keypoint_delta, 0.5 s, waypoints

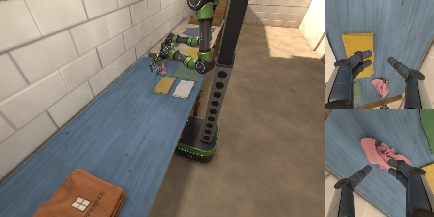R -9 774 1726, -14 99 5, 61 12 -78, 36, tips 0 -27 145, 12 26 147, -12 26 146. L -84 725 1300, -24 96 10, -89 -26 37, 36, tips 0 27 146, 12 -26 147, -12 -26 147. Base. Camera 1725, -1 67 75, 100 2 0

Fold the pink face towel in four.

R501501503497500503503501496t500500500i500500500m500500500 L502500503495498502503500499t500500500i500500500m500500500 B501406502
